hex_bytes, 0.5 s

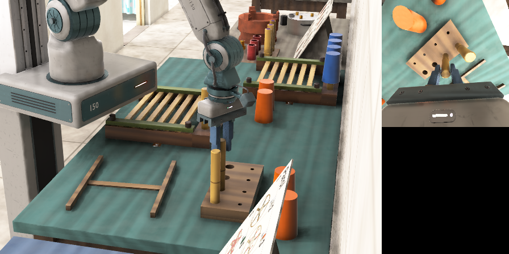R 70 622 1327, 0 100 0, -75 0 -66, 25. Base. Camera 1542, 0 40 92, 100 0 0

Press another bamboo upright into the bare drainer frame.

7E07EB635800800800FED800800800
